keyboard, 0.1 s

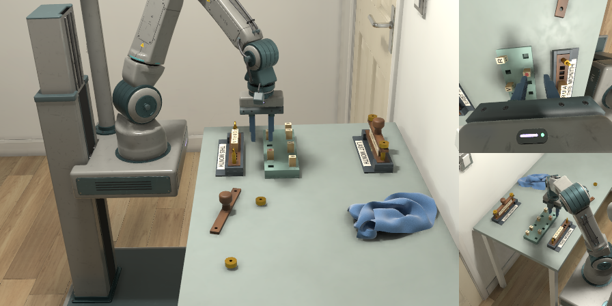R 55 720 1457, -1 100 1, -100 -1 3, 34. Camera 1594, -2 47 88, 100 4 0

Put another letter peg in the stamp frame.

> d18 f1 s11
